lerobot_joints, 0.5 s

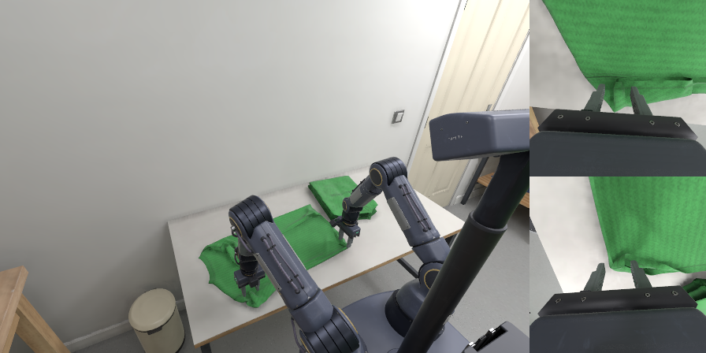R joints -13 58 -32 93 12 32 -107, 501 -246 42, 0 0 -100, 100 3 0, 46. L joints 3 48 -11 105 -28 26 18, 448 259 41, 0 0 -100, 5 -100 0, 46. Torso joints 588. Base. Camera -183 475 1016, 76 -34 -55, -41 -91 -1
{"right_j1.pos": -12.8, "right_j2.pos": 57.8, "right_j3.pos": -31.6, "right_j4.pos": 93.1, "right_j5.pos": 12.1, "right_j6.pos": 32.1, "right_j7.pos": -107.0, "right_grip.pos": 42, "left_j1.pos": 3.5, "left_j2.pos": 48.3, "left_j3.pos": -10.6, "left_j4.pos": 105.0, "left_j5.pos": -28.1, "left_j6.pos": 26.0, "left_j7.pos": 17.5, "left_grip.pos": 42, "t1.pos": 588.3, "forward.pos": 0.0, "left.pos": 0.0, "turn_left.pos": 0.0}

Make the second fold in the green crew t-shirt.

{"right_j1.pos": -11.4, "right_j2.pos": 59.7, "right_j3.pos": -30.6, "right_j4.pos": 92.4, "right_j5.pos": 12.3, "right_j6.pos": 30.4, "right_j7.pos": -107.1, "right_grip.pos": 42, "left_j1.pos": 3.9, "left_j2.pos": 51.0, "left_j3.pos": -11.2, "left_j4.pos": 104.3, "left_j5.pos": -28.4, "left_j6.pos": 23.8, "left_j7.pos": 17.9, "left_grip.pos": 42, "t1.pos": 588.4, "forward.pos": -0.2, "left.pos": 0.0, "turn_left.pos": 0.0}
